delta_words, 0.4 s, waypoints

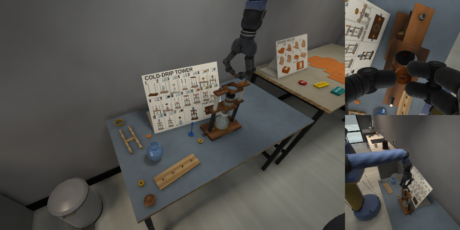R 309 396 702, 0 100 -1, 67 0 -74, 11, tips 0 -19 158, 15 15 160, -15 15 160. Base. Head -10 43. Camera 774, 0 69 73, 100 0 0

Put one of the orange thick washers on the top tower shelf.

R right 66 down 16 away 24 tipright 1 close 11t500503499i500497499m500496498 B500500500
